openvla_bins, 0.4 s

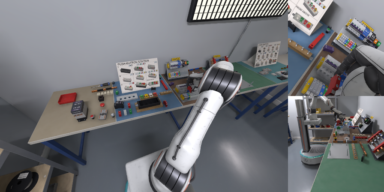R 421 -69 933, -1 71 71, -26 -68 68, 32, tips 22 30 176, 21 102 178, 9 64 89, -14 60 80, -31 59 73. Base. Head -19 45. Camera 1588, 0 -71 -71

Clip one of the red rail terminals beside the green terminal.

153 150 157 128 127 127 31 128 128 128 128 128 128 128 128 128 128 128 128 128 128 128 128 128 128 128 128
